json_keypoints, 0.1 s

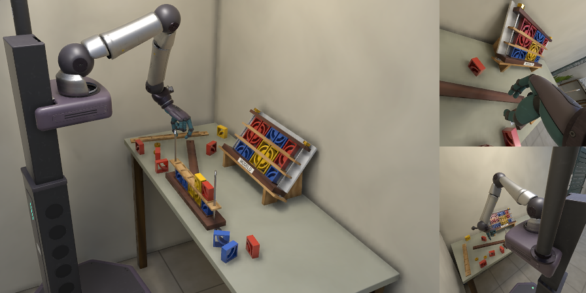R 488 40 134, -5 -10 -99, 61 -79 5, 35, tips 15 22 124, 23 71 126, 6 72 125, -10 40 66, -21 40 60. Base. Camera -373 -1467 960, 51 73 -45, 83 -56 4
{"arm": {"points": [494.1, 51.9, 252.9, 471.1, 61.4, 132.4, 504.4, 18.3, 135.0], "thumb": [15.2, 22.2, 124.5], "index": [23.5, 71.5, 125.7], "middle": [6.4, 72.0, 125.5], "ring": [-9.9, 40.4, 66.2], "little": [-21.1, 39.5, 59.6]}, "base": [0.0, 0.0, 0.000]}

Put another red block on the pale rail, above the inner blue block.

{"arm": {"points": [475.0, 43.9, 250.9, 454.7, 57.2, 130.3, 483.1, 10.5, 132.7], "thumb": [15.4, 22.3, 124.5], "middle": [6.3, 72.2, 125.4], "little": [-20.8, 39.5, 59.7]}, "base": [-0.1, -0.1, 0.000]}
